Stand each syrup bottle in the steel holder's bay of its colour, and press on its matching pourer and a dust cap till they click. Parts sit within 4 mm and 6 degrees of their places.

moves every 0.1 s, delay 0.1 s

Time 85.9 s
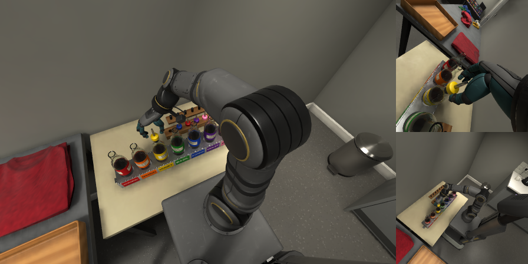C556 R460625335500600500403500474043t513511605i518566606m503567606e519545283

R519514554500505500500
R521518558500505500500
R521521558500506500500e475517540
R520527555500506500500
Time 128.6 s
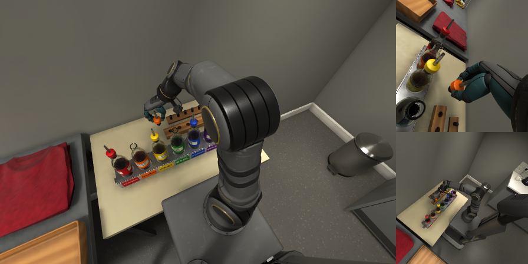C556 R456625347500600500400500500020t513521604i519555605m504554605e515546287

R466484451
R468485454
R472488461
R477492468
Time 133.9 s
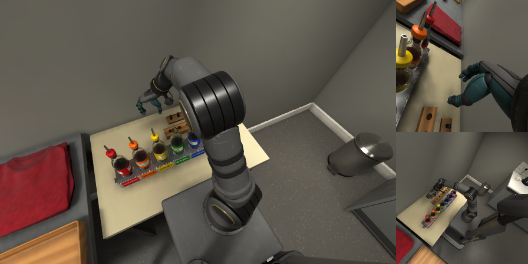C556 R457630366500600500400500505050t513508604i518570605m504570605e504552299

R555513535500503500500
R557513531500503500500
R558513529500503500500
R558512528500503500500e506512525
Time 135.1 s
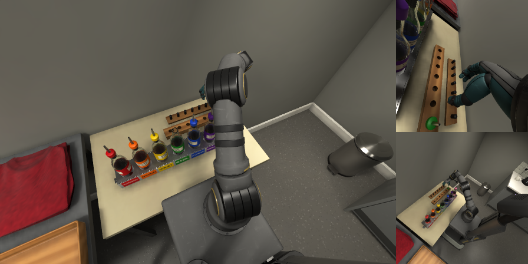C556 R518644398500600500401500515050t513508604i518570605m504570605e518571329

R537530518500502500500e519533522
R524533511
R511531505
R504525502
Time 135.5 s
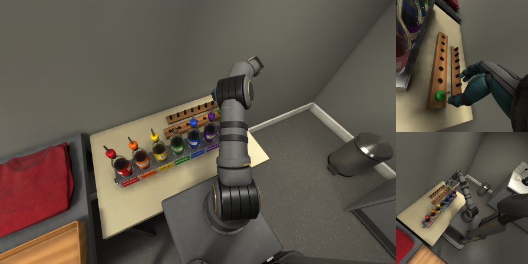C556 R529655402499600500401499516050t513508604i518570605m504570605e524582335

R501515501
hold
hold
hold
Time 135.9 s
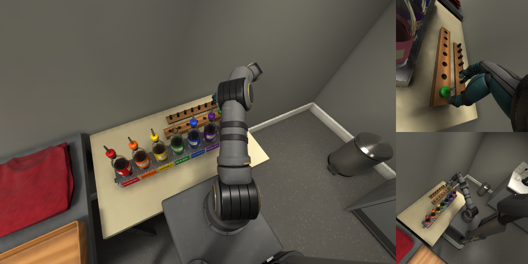C556 R529659403500600500401500517050t513508604i518570605m504570605e524583336

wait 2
R500513499t500506500i500495500m500495500
R499526499
R499535499t500506500i500495500m500495500
R499534500t500504500i500495500m500495500
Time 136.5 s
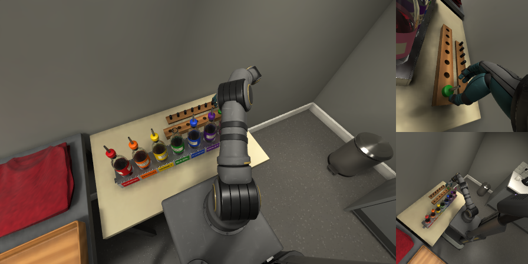C556 R529666402500600500401500517040t513513605i518565605m504566605e525587338

R500525500t500504500i500495500m500495500
R500515500t499504500i500495500m500495500
R500506500t499504500i500495500m500495500
Rt500504500i500495500m500495500
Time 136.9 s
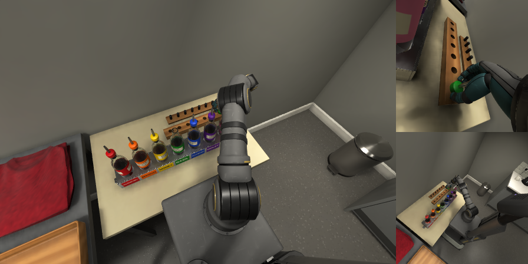C556 R529673402500600500401500517029t513517605i518559605m504559605e525590339

Rt500504500i500494500m500495500
Rt500505500i500494500m500495500
Rt500500499i500499500m500495500
Rt500503499i499497499m500500499
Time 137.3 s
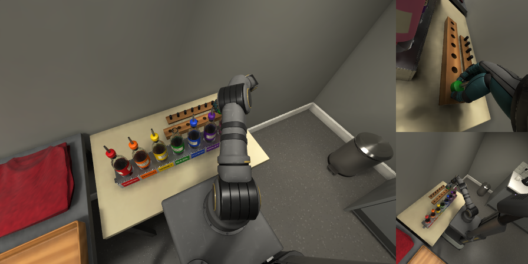C556 R529673402500600500401500517024t512518605i518556606m504554606e525590339

Rt501513497i499492497m500498498
Rt502523494i499486496m500495498
Rt503528491i499482494m500492497
R500498500t503526491
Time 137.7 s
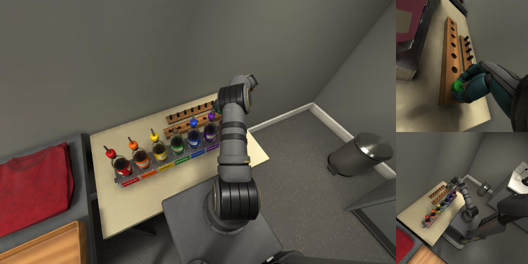C556 R529673402500600500401500517021t512521604i518555606m503554605e525590339

R500493500i499482493
R500486500m501492497
R500475500
R499465499e493481492
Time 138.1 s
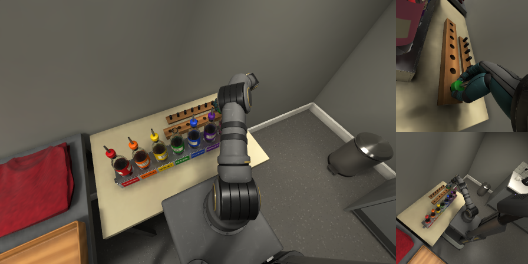C556 R529669402500600500401500517021t512521604i517555606m503554605e525588338

R495455496
R488449493500499500500
R479447487500498500500
R470450481500497500500
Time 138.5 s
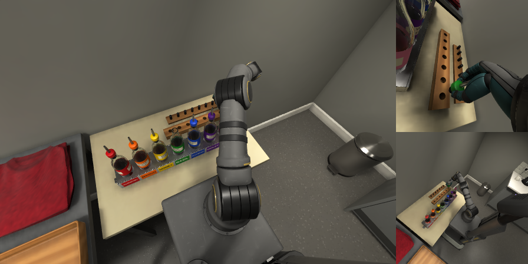C556 R525652400500600501401500516021t512521604i517555606m504554605e521577333

R461457474500496500500
R455465470499496500500
R452472466499496500500e478467465
R452477464499496500500
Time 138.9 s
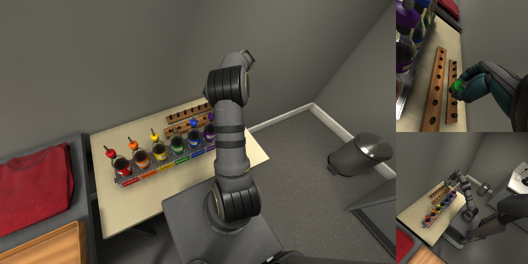C556 R513640392500600501401500512021t512521604i517555606m504554605e516566325

R454479460500496500500
R456478457500496500500
R460478454499496500500
R463478451499496500500
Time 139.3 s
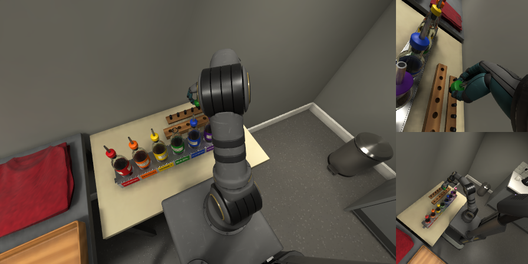C556 R496632377500600501400500507021t512521604i517555606m504554605e511555310

R467479449499496500500
R470479447499496500500
R474479448499496501500
R476481451
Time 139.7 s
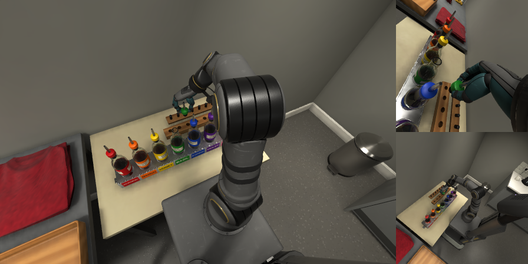C556 R483623356500600500400500502021t512521604i517555606m504554605e519546288

R480484457500498500500
R484490465
R490499479499499500500
R495507490
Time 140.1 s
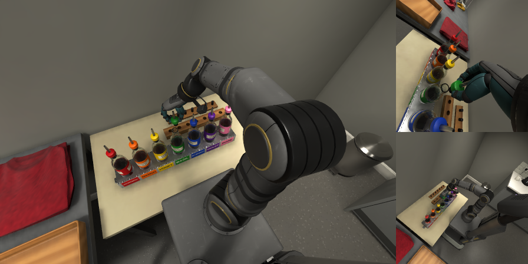C556 R477619343500600501400500500021t512521604i517555606m504554605e527545277

R498508498
hold
hold
hold
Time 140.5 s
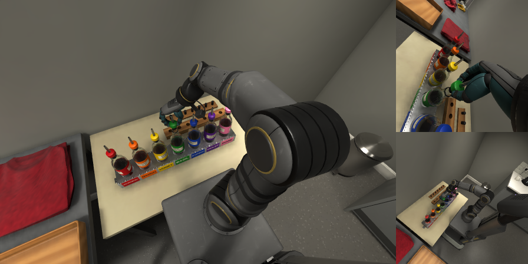C556 R476621342500600500400500500021t512521604i517555606m504554605e527545277

R501503502
R501507502t502525491m500492497
R501510502
R500510501
R500511501
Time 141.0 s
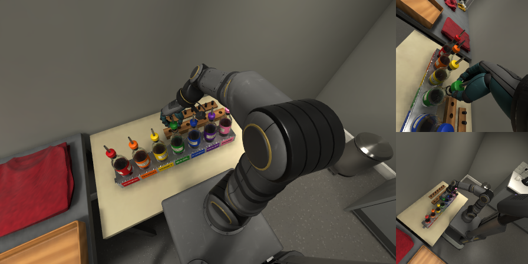C556 R477624342500600500400500500021t512521604i517555606m503554605e526545278

R500512501
R501513501
R500513500
R500513500
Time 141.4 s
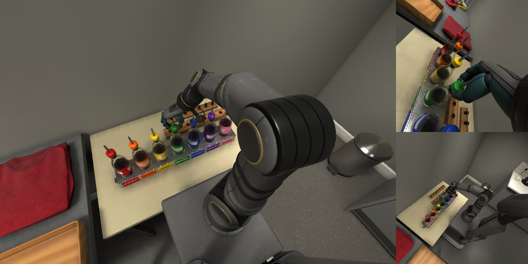C556 R477628342500600500400500500021t512521604i517555606m503554605e524545280

R500513501
R501512501
R501514501
R501514501
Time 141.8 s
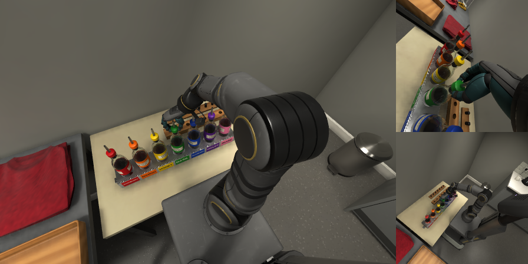C556 R476631343499600500400499500021t512520604i517554605m503553604e523545282

R500514501
hold
R501510500
R501504500
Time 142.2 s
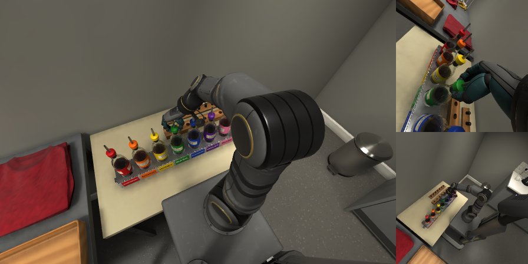C556 R476632343499600500400499500021t511520604i517554605m503553604e522545282

R501498501
R501494501
R501492501
R500492500
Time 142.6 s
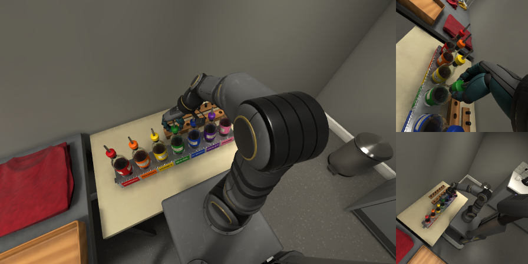C556 R477630342500600500400500500021t511520604i517554605m503553605e524545281

hold
hold
hold
hold
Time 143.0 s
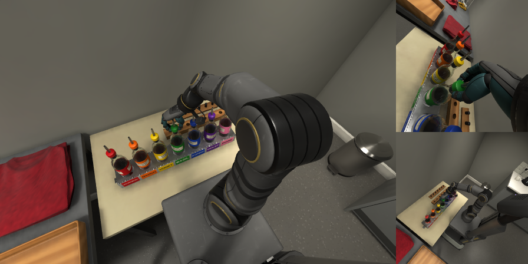C556 R477629342500600500400500500021t511520604i517554605m503554605e524545280

R501502501t502514497i500491498m500496499
R501505501t500499500i500499500m500499500
R501505501i500501500m500501500
Rt500499500i500501500m500502500
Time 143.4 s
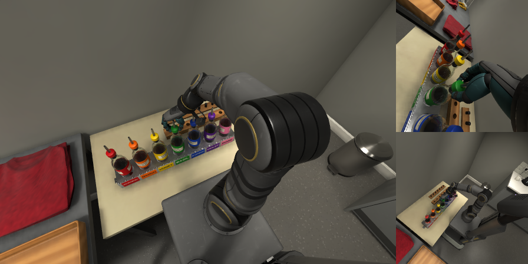C556 R477631342500600500400500500024t511518605i518555606m503554605e523545281

Rt500499500i500502500m500503500
R500498501t500498500i500502500m500503500
R500489501t501495500i500507500m500507500
R500481503t501498500
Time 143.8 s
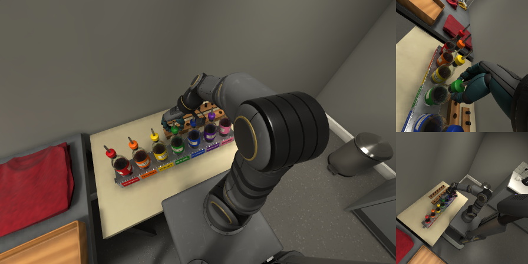C556 R477630342500600500400500500031t511516604i518559606m503559605e524545281

R502488514m501504500
R504503527t501501500i500501500
R505520541
R505530547
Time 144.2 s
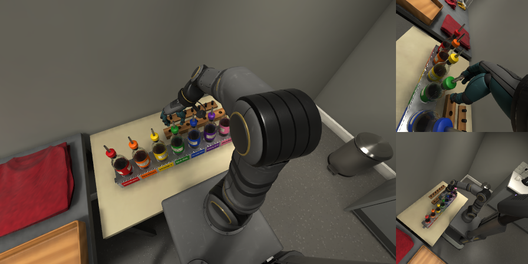C556 R478629350500600500400500500035t512515604i518563606m504563605e519546286

R504535550
R501537550
R495538549e468530551
R489538548e471534548
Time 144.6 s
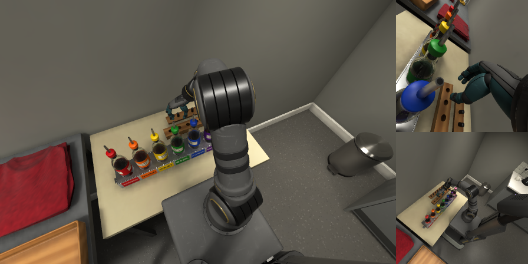C556 R478642368500600499400500500035t513515604i518563606m504563605e506553305

R482538546
R477537544
R474536541
R473534538
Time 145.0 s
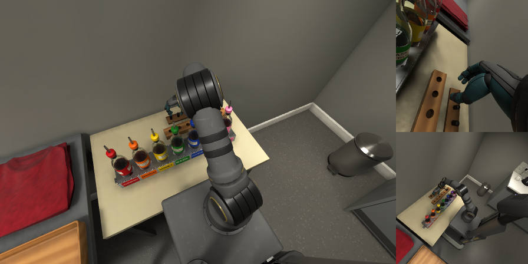C556 R471655383500600499400500500035t513515604i518563606m504563605e499568320

R475529533
R478525527
R486521518
R492518510
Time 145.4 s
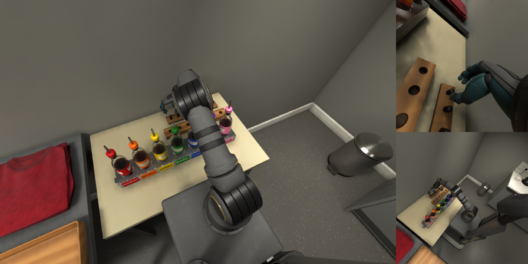C556 R463665393500600499400500500035t513515604i518563606m504563605e496581329

R497512504
R499505501
hold
hold
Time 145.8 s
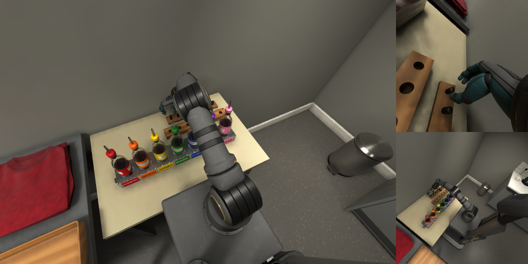C556 R462668395500600500400500500035t513515604i518563606m504563605e496583330

hold
R501506500t500503500i500496500m500497500
R501513501t500505500i500494500m500495500
R501518501t500505500i500494500m500495500
R500517501t500505500i500493500m500495500
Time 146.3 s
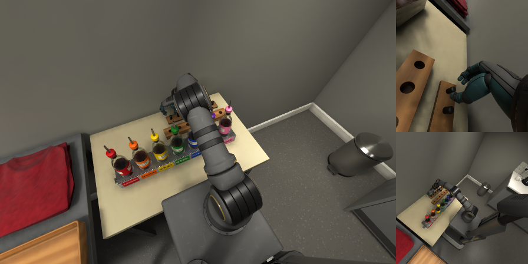C556 R462670395500600500400500500030t513518604i518560606m504560605e496584331

R500513500t500504500i500493500m500495500
R500508501t500504500i500493500m500495500
Rt500504500i500493500m500495500
Rt500504500i500493500m500495500
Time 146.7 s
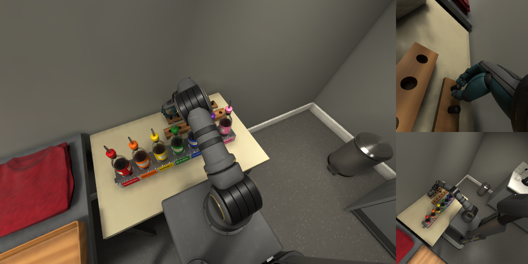C556 R462675395500600500400500500017t513523605i518552606m504554605e496587332

Rt500505500i500493499m500495500
Rt499500500i500497499m500495500
Rm500495500
Rm500495500
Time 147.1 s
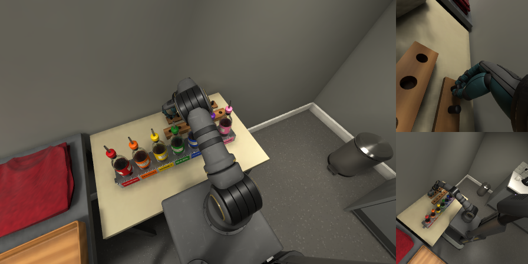C556 R462675395500600500400500500010t512525605i518547606m504547606e496587332

Rt501505499i500496499m500500499
Rt501509498i499494498m500500499
Rt502512497i499491497m500499498
R501499500t501507499i499493498m500499500
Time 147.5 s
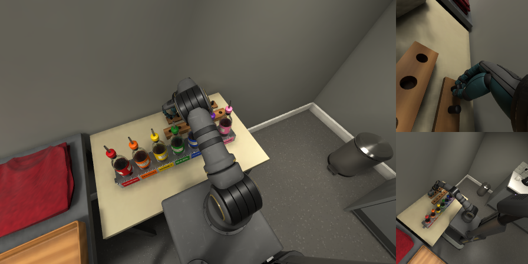C556 R462675395500600500400500500008t512526605i518547606m504545605e496587332

R500493500t501505499i500494498
R500486500t501506499i499493498
R500476499i499494498e497487492
R500467498
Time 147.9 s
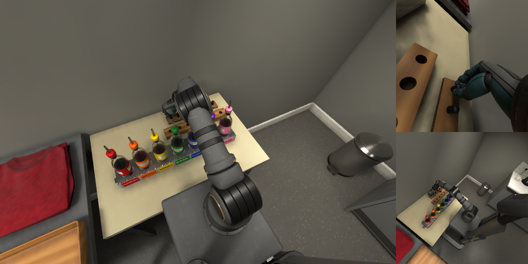C556 R462673395500600500400500500007t512526605i518547606m504545605e496586332

R497458493t502506498
R493453486
R487453474
R483457463
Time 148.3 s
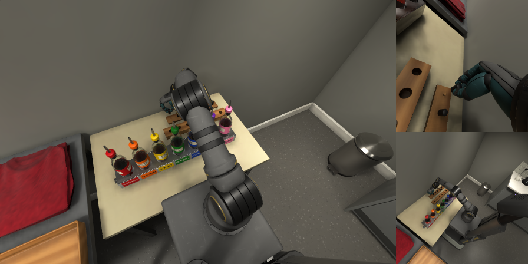C556 R461658392500600500400500500007t512526605i517547606m504545605e495574324

R479462455t501508498i500493497m500499499
R477466452t501509498i500492497
R476468451t501510498
R476468451t502511497i499491497m500498499e506471459
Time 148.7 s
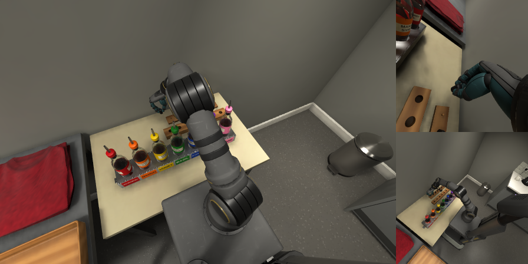C556 R453644376500600500400500500007t512526604i518546606m504545605e496560310

R476468450t502511497
R476469450i499490496
R477469451
R477469451
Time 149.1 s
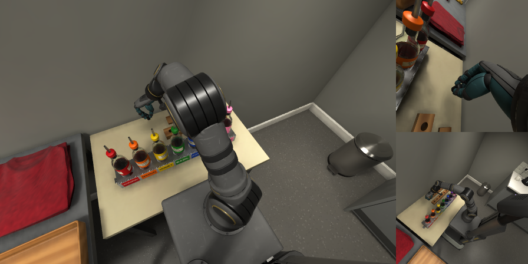C556 R444633358500600500400500500006t512527604i519546606m503545605e501551296

R476469451
R476469451
R476469451
R476468452
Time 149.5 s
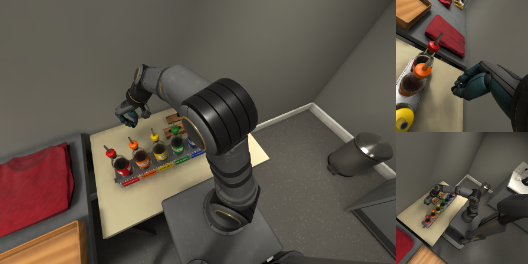C556 R436622340500600500400500500005t512527604i519545606m503545605e509547286

R478470454
R479472457
R482477463
R485483470
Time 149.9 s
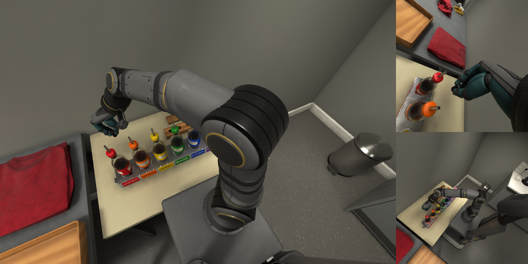C556 R428613326500600500400500500005t512527604i519545606m503545605e514546282

R491495481
R496505491
R499508498
Rt503511497
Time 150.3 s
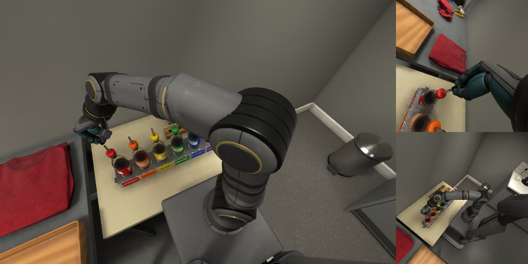C556 R424610317500600500400500500005t512527604i519545606m503545605e516545281

hold
R501500501
hold
hold
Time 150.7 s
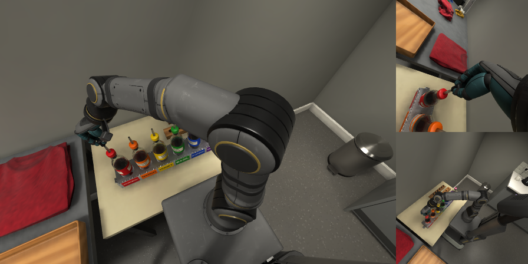C556 R424611317500600500400500500005t512527605i519545606m503545605e516545281

R500502501
R500504501
R500506501
R500506501
